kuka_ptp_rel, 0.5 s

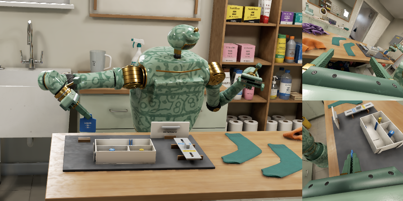R joints 134 100 -101 78 -93 125 -123, 407 -546 126, 28 68 -68, 92 -38 0, 3. L joints -21 21 88 142 -72 91 -55, 284 366 179, 79 -61 -7, -59 -79 19, 110. Torso joints 177. Base. Camera 2038 -1064 652, -87 43 -26, 43 90 5

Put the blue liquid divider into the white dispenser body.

R: PTP_REL {A1 6.38, A2 4.18, A3 -3.22, A4 24.94, A5 -0.63, A6 -38.69, A7 62.24}
R: GRIP(0.0)
L: PTP_REL {A1 0.05, A2 0.13, A3 0.10, A4 0.02, A5 0.07, A6 -0.07, A7 0.19}
